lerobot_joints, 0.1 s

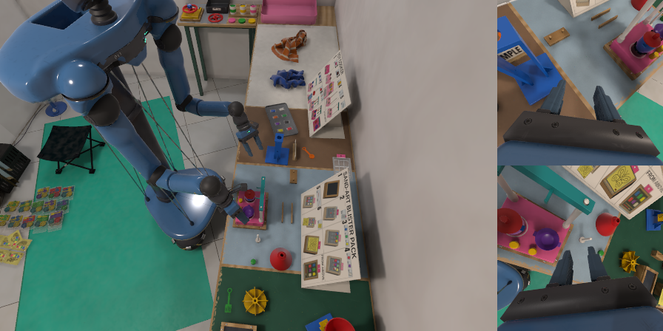R joints 6 10 113 4 -91 121, 583 -250 154, 51 0 -86, 70 -58 42, 30. L joints -6 -8 119 16 -75 155, 503 117 104, 55 -34 -77, -53 -85 0, 54. Torso joints 694. Base. Camera 779 -629 1191, -21 50 -84, 94 35 -3
{"right_j1.pos": 6.3, "right_j2.pos": 9.5, "right_j3.pos": 112.6, "right_j4.pos": 3.5, "right_j5.pos": -91.1, "right_j6.pos": 120.6, "right_grip.pos": 32, "left_j1.pos": -6.1, "left_j2.pos": -7.6, "left_j3.pos": 119.2, "left_j4.pos": 16.3, "left_j5.pos": -75.0, "left_j6.pos": 155.2, "left_grip.pos": 57, "t1.pos": 694.3, "forward.pos": 0.0, "left.pos": 0.0, "turn_left.pos": 0.0}

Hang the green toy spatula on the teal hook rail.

{"right_j1.pos": 9.7, "right_j2.pos": 12.3, "right_j3.pos": 108.5, "right_j4.pos": -3.0, "right_j5.pos": -90.9, "right_j6.pos": 105.9, "right_grip.pos": 32, "left_j1.pos": -6.2, "left_j2.pos": -7.6, "left_j3.pos": 119.1, "left_j4.pos": 16.3, "left_j5.pos": -75.0, "left_j6.pos": 155.2, "left_grip.pos": 57, "t1.pos": 694.3, "forward.pos": 0.1, "left.pos": -0.1, "turn_left.pos": 0.0}
